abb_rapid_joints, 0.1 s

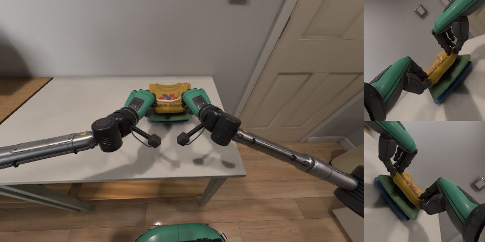R joints 48 46 -57 127 -7 -53 55, 553 -50 82, 63 12 -77, 69 38 62, 2, tips 14 32 125, 24 49 125, 3 50 127, -12 47 122, -28 49 109. L joints 78 57 -88 129 -9 -53 78, 550 72 84, 63 -11 -77, -69 38 -62, 1, tips 20 -33 124, 20 -51 126, 4 -48 125, -13 -47 122, -27 -49 109. Torso joints 180. Base. Camera 176 -6 421, 66 -5 -75, -6 -100 1
T_ROB_R: MoveAbsJ [47.8,46.1,-57.2,126.7,-7.1,-53.0,54.8], vmax, fine, tool0;
T_ROB_R: g_MoveTo 2.2;
T_ROB_R: Set_thumb [13.6,32.4,125.0];
T_ROB_R: Set_index [23.6,48.9,125.2];
T_ROB_R: Set_middle [3.1,50.2,127.4];
T_ROB_R: Set_ring [-12.2,47.3,121.7];
T_ROB_R: Set_little [-28.0,49.0,109.5];
T_ROB_L: MoveAbsJ [77.9,56.9,-88.0,128.7,-8.6,-53.3,77.5], vmax, fine, tool0;
T_ROB_L: g_MoveTo 1.4;
T_ROB_L: Set_thumb [20.1,-32.9,124.3];
T_ROB_L: Set_index [19.7,-50.9,125.7];
T_ROB_L: Set_middle [3.9,-47.6,125.4];
T_ROB_L: Set_ring [-12.7,-46.7,121.9];
T_ROB_L: Set_little [-27.1,-48.7,109.3];
Set_torso [179.7];
Set_base [0.0,0.0,0.0];

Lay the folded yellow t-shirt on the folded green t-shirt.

T_ROB_R: MoveAbsJ [46.7,46.4,-57.4,127.1,-8.4,-52.7,55.4], vmax, fine, tool0;
T_ROB_R: g_MoveTo 0.4;
T_ROB_R: Set_thumb [17.7,57.7,116.0];
T_ROB_R: Set_index [19.1,35.3,119.4];
T_ROB_R: Set_middle [4.7,41.0,121.9];
T_ROB_R: Set_ring [-12.2,48.0,121.7];
T_ROB_R: Set_little [-27.5,49.4,109.4];
T_ROB_L: MoveAbsJ [76.9,57.2,-88.2,129.2,-9.9,-53.5,78.0], vmax, fine, tool0;
T_ROB_L: g_MoveTo 0.0;
T_ROB_L: Set_thumb [17.1,-55.0,116.6];
T_ROB_L: Set_index [19.5,-35.8,119.8];
T_ROB_L: Set_middle [4.5,-42.0,122.1];
T_ROB_L: Set_ring [-12.7,-47.2,121.6];
T_ROB_L: Set_little [-27.5,-49.5,109.3];
